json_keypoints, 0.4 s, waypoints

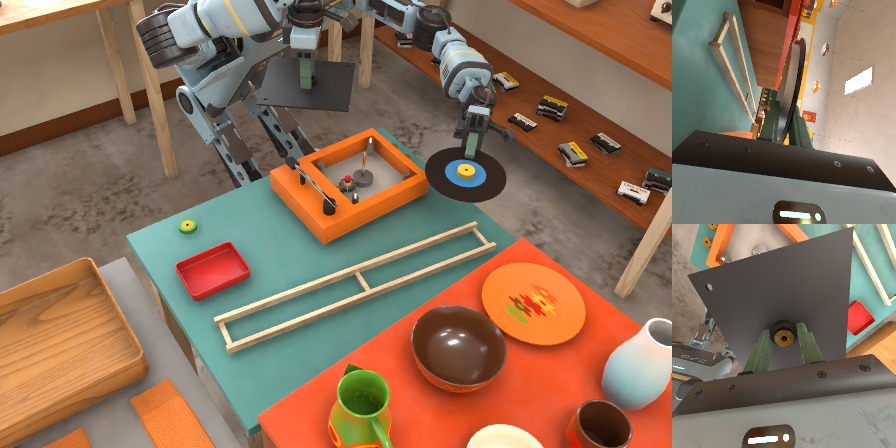R 488 -303 327, 0 0 -100, 58 -81 0, 35. L 765 -73 132, 43 -90 -1, 1 0 100, 13. Camera 1231 -1097 1030, -44 54 -72, 75 66 3
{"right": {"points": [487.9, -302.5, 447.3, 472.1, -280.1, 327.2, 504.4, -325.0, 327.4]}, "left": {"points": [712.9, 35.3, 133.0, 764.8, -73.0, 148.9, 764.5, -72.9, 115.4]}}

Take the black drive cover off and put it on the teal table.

{"right": {"points": [434.1, -380.2, 339.6, 431.6, -358.3, 219.4, 438.2, -403.3, 219.7]}, "left": {"points": [712.5, 35.5, 133.2, 764.3, -72.7, 143.7, 764.2, -72.8, 123.7]}}
